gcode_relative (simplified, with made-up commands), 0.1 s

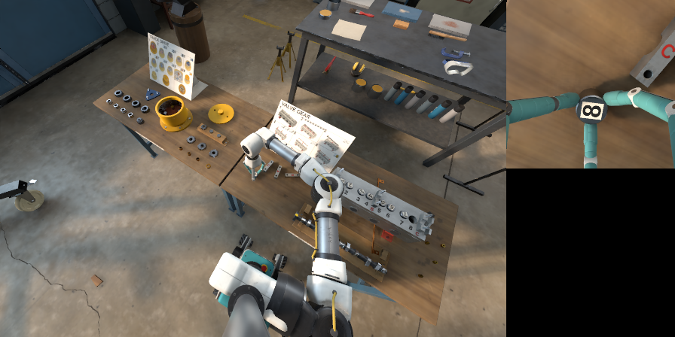R 496 229 25, 0 -5 -100, -11 -99 5, 30, tips 0 -20 199, 19 11 199, -18 11 199. Base. Camera 93 28 1014, 39 20 -90, 46 -89 0

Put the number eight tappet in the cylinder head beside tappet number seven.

G91 G1 X0.3 Y-0.8 Z7.9 A0.0 B0.0 C0.0 S13.7
M100 (thumb) 0.0 3.4 -0.8
M100 (index) -2.8 -2.5 -1.5
M100 (middle) 2.8 -0.9 -0.7
